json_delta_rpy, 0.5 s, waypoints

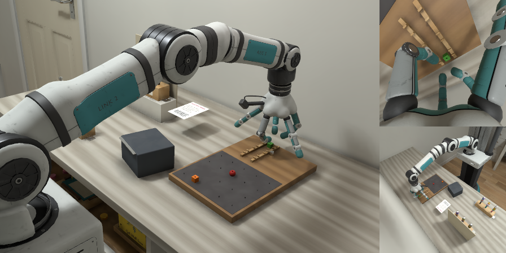R 812 -15 57, 5 0 -100, 100 -6 5, 36, tips 0 -26 132, 113 -36 129, 15 21 133, -15 20 133, -113 -37 129. Base. Camera -111 -565 622, 64 62 -46, 71 -70 3

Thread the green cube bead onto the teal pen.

{"arm": {"position": {"x": 12.1, "y": 9.2, "z": -26.8}, "rotation": {"roll": 0.0, "pitch": 0.0, "yaw": 0.1}, "thumb": {"thumb_x": 0.0, "thumb_y": -0.3, "thumb_z": 0.6}, "index": {"index_x": -0.4, "index_y": -0.6, "index_z": 0.1}, "middle": {"middle_x": -0.7, "middle_y": -0.6, "middle_z": 0.2}, "ring": {"ring_x": -0.3, "ring_y": 0.0, "ring_z": 0.2}, "little": {"little_x": 0.0, "little_y": 0.1, "little_z": 0.1}}, "base": {"forward": 0.0, "left": 0.1, "turn_left": 0.0}}
